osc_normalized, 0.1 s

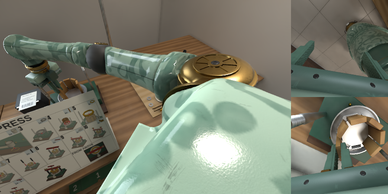R 637 -224 990, 0 0 -100, 16 -99 0, 9. L 154 336 781, -1 0 -100, 0 -100 0, 110. Base. Head -63 51. Camera 88 -68 1407, 29 -57 -77, -89 -46 0

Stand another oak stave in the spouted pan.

[0.002, -0.001, -0.016, 0.000, 0.000, 0.000, 1.00, 0.000, 0.000, 0.000, 0.000, 0.000, 0.000, -1.00, 0.000, 0.000, 0.000, 0.000, 0.000]
